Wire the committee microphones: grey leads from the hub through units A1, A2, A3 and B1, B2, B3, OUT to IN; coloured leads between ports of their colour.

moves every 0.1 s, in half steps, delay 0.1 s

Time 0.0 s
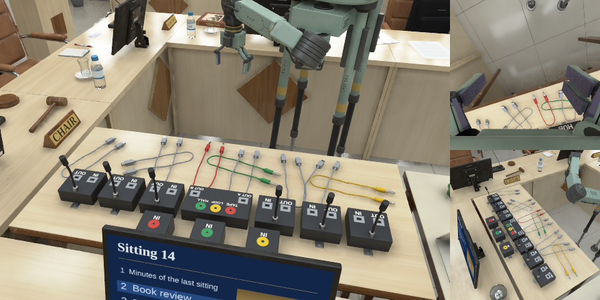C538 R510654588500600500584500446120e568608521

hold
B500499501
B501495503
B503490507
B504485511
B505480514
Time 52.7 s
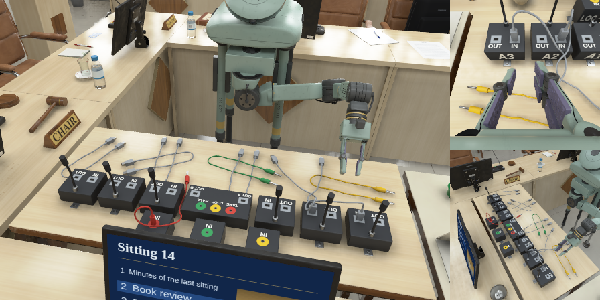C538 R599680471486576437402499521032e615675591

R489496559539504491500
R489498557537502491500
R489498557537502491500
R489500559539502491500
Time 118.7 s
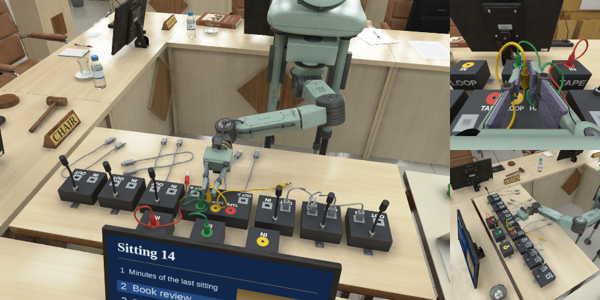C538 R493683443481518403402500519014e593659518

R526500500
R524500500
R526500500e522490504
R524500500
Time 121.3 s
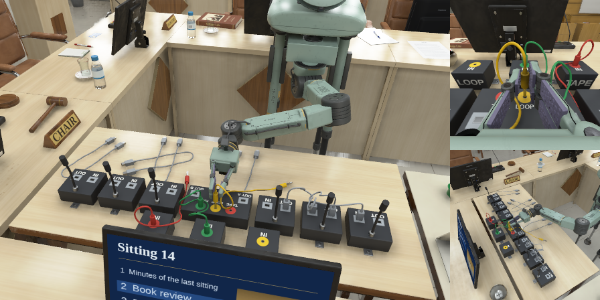C538 R498684443481515403402499519014e597659518

R500512500
R500512500
R500510500
R500512500
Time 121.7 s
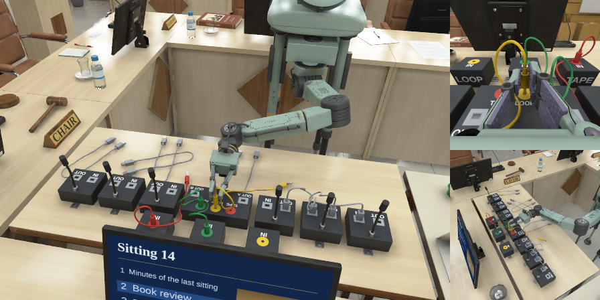C538 R498686443481515403402499519014e597661518

R500516500
R500516498
R500516498
R500518498
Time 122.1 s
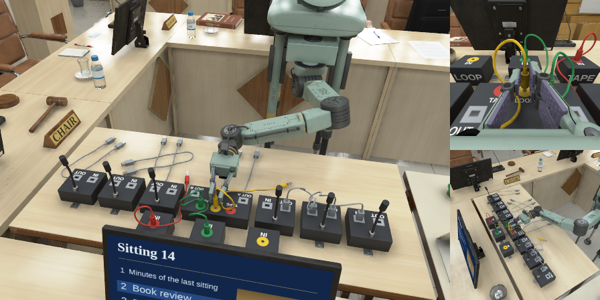C538 R498688443481514403402500519014e597662518

R500522498
R500524498506500499500
R500526498
R500524498506500497500
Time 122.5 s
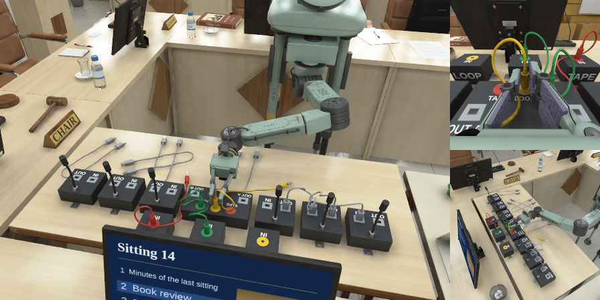C538 R498690443481515403402499519014e597663517

R500524498506500497500
R500524498508500499500
R500528498
R500532498508500497500
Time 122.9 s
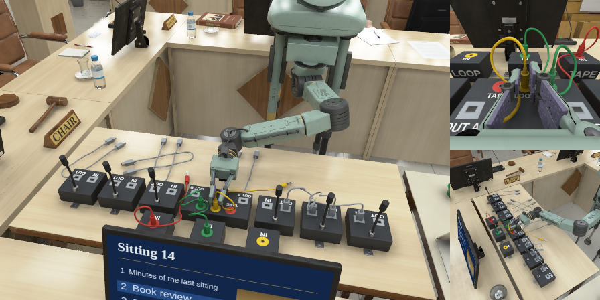C538 R498691443481516403402499519014e596664517

R500538498510500497500
R500542496512500497500
R498506496500500500500
hold
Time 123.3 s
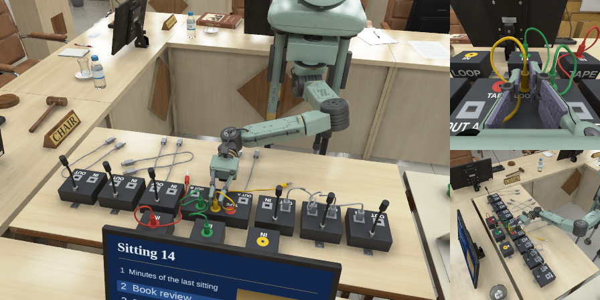C538 R498691443481515403402499519014e596664517

hold
hold
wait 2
R500506498
R500508498e496494500
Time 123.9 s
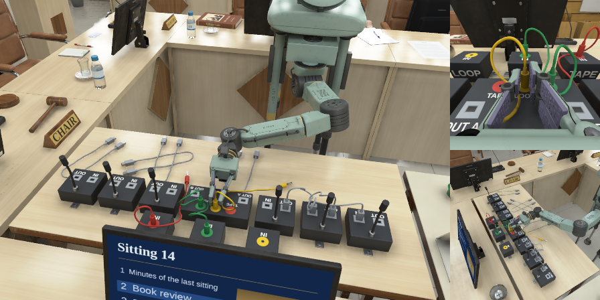C538 R498691443481515403402499519014e596664517

hold
hold
hold
R498502496
R498496496502500500515
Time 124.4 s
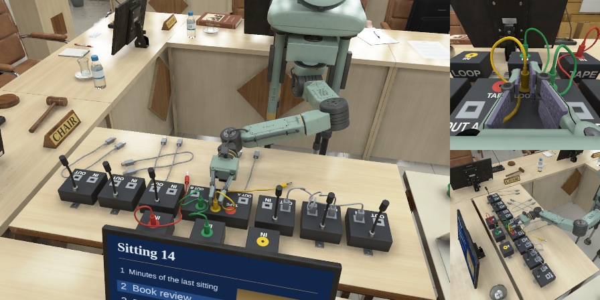C538 R498691443481515403402499519014e596663517

hold
R500498498
hold
R500500504
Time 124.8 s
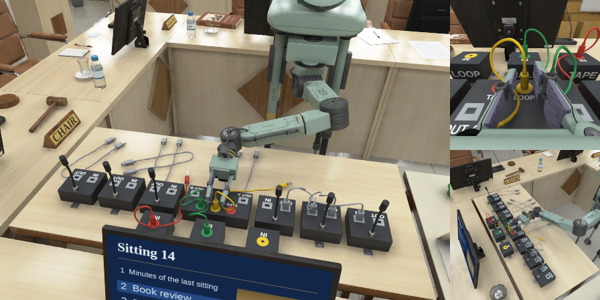C538 R497690443482516403402499519029e596663517

R504496520502500500500
R508488539504500500500
R511480559506500499500
R515472573510500497500e519464510
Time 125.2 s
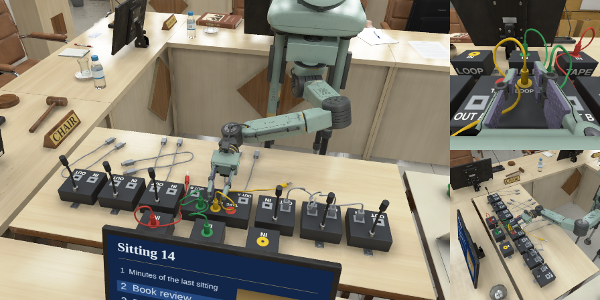C538 R499688453481519404402499519029e599660518

R517462577520500494500e524450516
R517454575530502493500e526450518
R521462560534506493500e538458519
R528474544534512493500
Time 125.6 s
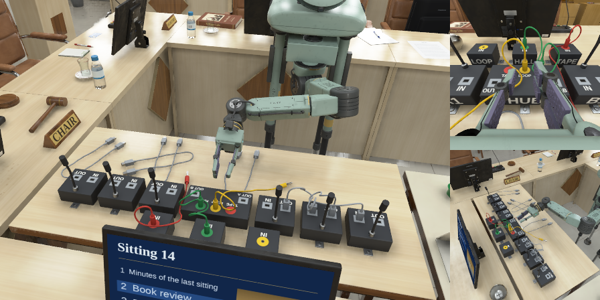C538 R503680466480537409402500521029e605651522

R533486531531518491500
R538492525531520491500
R540498519529522491500
R539500515527524490500
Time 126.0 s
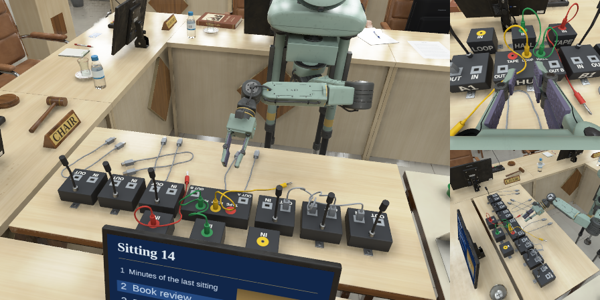C538 R511678472471557423406500535029e618648526

R539502513527524488500
R539502513527524488500
R541502512525524488500
R541502512525524486500
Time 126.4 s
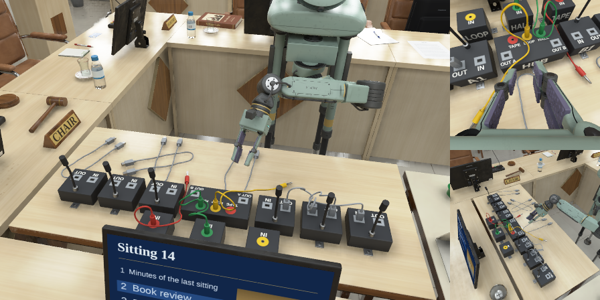C538 R520678475465575444415499553029e628650529

R541504510525524484500
R539504507522524482500
R541504504522524482500
R543506504522524480500
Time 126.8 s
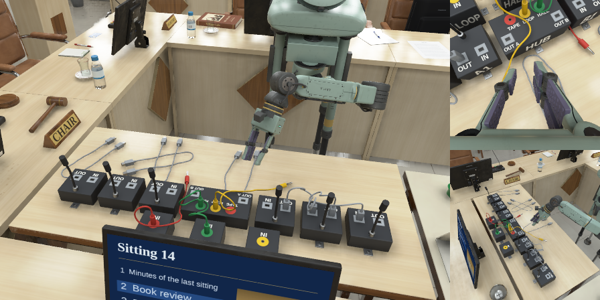C538 R529679477467587465426499567029e630652530

R542506502520522480500
R542506500520522478500
R542506496518524478500
R542508494518524478500
